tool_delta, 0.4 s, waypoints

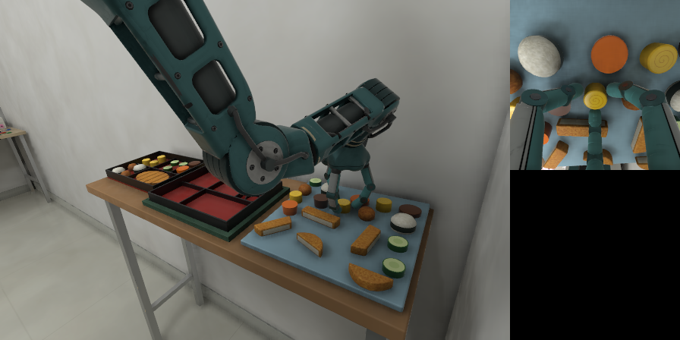R 176 315 534, 0 100 0, 31 0 -95, 37, tips 0 -27 152, 23 13 152, -23 13 153. Base. Camera 345, -3 38 92, 100 9 0

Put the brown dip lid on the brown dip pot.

R500500500500500500477t500506500i495497500m507496499 B500500500
